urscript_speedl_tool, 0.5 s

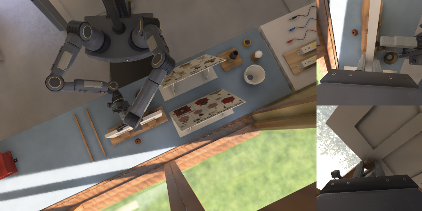R -189 1278 84, 42 0 -91, 52 82 24, 30. L -135 1278 74, -2 100 -1, -41 0 91, 19. Base. Camera 1520, 0 99 14, 100 0 0

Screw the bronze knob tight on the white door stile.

speedl(in_tool([0.001, 0.000, 0.000, -0.01, 0.00, 0.75]), a=5) # right
rq_move(255) # right
speedl(in_tool([0.000, 0.000, 0.000, 0.00, 0.00, 0.00]), a=5) # left
rq_move(254) # left
set_base([0.000, 0.000, 0.000])
